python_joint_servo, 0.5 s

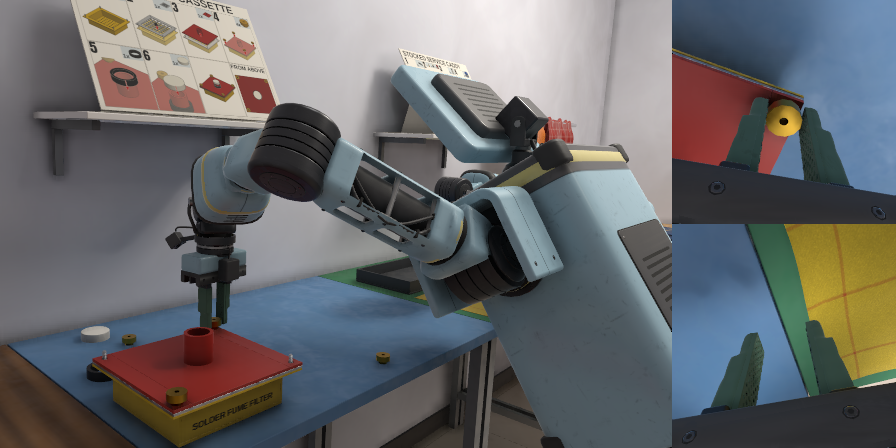R joints 132 51 -87 130 -80 94 -96, 397 -199 91, 0 -1 -100, -9 -100 1, 35. L joints 2 125 20 101 116 -70 30, 491 437 90, 0 1 -100, 14 -99 -1, 27. Torso joints 304. Base. Camera -293 997 410, 66 -74 -15, -74 -67 4
right.servo_j([2.308, 0.892, -1.525, 2.262, -1.392, 1.645, -1.678])
right.gripper.move(0.035)
left.servo_j([0.034, 2.179, 0.346, 1.768, 2.031, -1.218, 0.525])
left.gripper.move(0.027)
torso.move(0.304)
base.move(0.000, 0.000, 0.000)

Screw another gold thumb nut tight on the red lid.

left.servo_j([0.020, 2.154, 0.381, 1.770, 2.005, -1.240, 0.301])
left.gripper.move(0.023)
